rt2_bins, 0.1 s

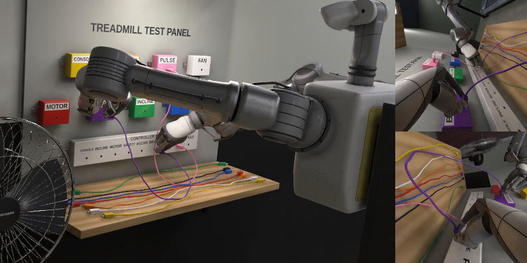R 795 -32 106, 70 5 -71, -7 100 0, 2, tips 16 37 134, 18 61 136, 7 49 67, -11 47 60. L 788 194 245, 70 -14 -70, -1 98 -20, 0, tips 17 -40 133, 18 -63 135, 7 -49 67, -12 -46 60. Base. Camera -646 1217 588, 70 -69 -21, -68 -72 10

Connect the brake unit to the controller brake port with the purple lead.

0 131 127 128 128 128 128 255 128 128 128 128 128 128 128 128 128 128 128 128 131 128 128 128 128 128 255 128 128 128 128 128 128 128 128 128 128 128 128 128 128 128
